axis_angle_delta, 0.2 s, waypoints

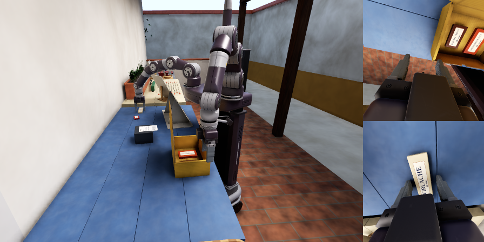R 297 -662 795, 0 -1 -100, 89 -45 1, 64. L 413 399 927, 0 0 -100, -45 -89 0, 69. Base. Camera 851 878 1344, -50 -77 -39, -83 55 -1

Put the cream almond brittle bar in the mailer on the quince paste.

right position: 0.0 0.0 0.0; gripper: 3.7
left position: 0.0 0.0 0.0
base: 0.0 0.0 0.0
